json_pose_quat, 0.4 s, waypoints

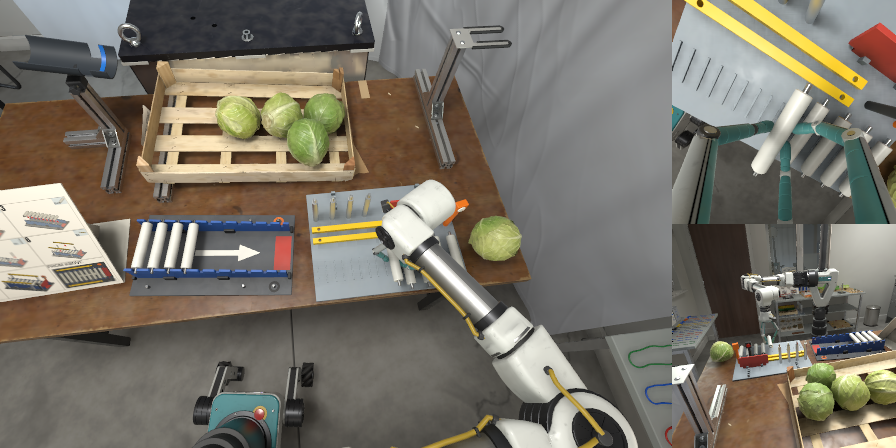R 500 -436 70, 0 -1 -100, 17 -99 1, 25, tips 0 -22 199, 14 11 198, -14 10 198. Base. Camera 227 -263 868, 41 -2 -91, 3 -100 3
{"arm": {"position": [0.500, -0.436, 0.070], "rotation": [0.004, 0.996, 0.086, 0.002], "gripper": 0.025, "thumb": [0.000, -0.022, 0.199], "index": [0.014, 0.011, 0.198], "middle": [-0.014, 0.010, 0.198]}, "base": [0.000, 0.000, 0.000]}

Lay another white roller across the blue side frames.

{"arm": {"position": [0.501, -0.411, 0.199], "rotation": [0.022, 0.943, 0.333, 0.009], "gripper": 0.010, "thumb": [0.000, -0.014, 0.197], "index": [0.009, 0.005, 0.196], "middle": [-0.009, 0.005, 0.196]}}
